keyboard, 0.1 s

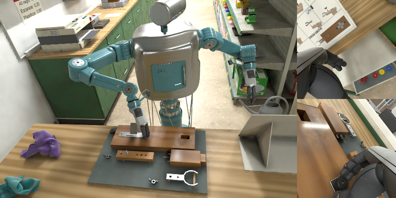R -118 752 779, -1 100 1, 28 1 -96, 32, tips 15 23 124, 24 71 125, 7 70 125. L 432 730 978, -1 99 13, -4 -13 99, 96, tips 15 12 123, 21 -106 124, 4 -106 125. Base. Camera 812, -8 58 81, 99 13 0

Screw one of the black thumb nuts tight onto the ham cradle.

R> q7
